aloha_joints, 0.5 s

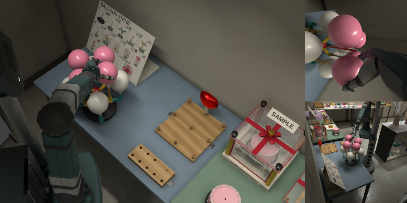R joints -74 6 123 -7 -61, 234 525 364, 65 35 -68, -47 88 1, 87, tips 15 -5 124, 21 97 126, 4 96 125. Torso joints 637. Base. Camera 243 -533 1597, 11 57 -82, 98 -18 1
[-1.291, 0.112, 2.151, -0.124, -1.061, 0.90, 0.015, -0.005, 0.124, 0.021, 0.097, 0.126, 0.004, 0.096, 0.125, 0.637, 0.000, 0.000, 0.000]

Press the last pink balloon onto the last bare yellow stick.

[-1.294, 0.133, 2.156, -0.150, -1.059, 0.76, 0.015, 0.008, 0.126, 0.020, 0.088, 0.127, 0.004, 0.092, 0.126, 0.637, 0.000, 0.000, 0.000]
